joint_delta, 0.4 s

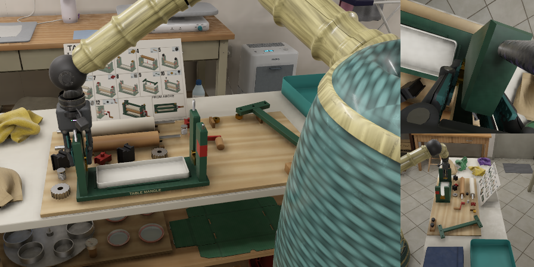R joints 117 25 40 90 -59 -56 -92, 822 -157 115, -1 0 -100, 70 72 0, 30. Torso joints 658. Base. Camera 65 462 706, 46 -74 -49, -84 -54 2

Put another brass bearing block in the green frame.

R495498498498498506500490 B500500500
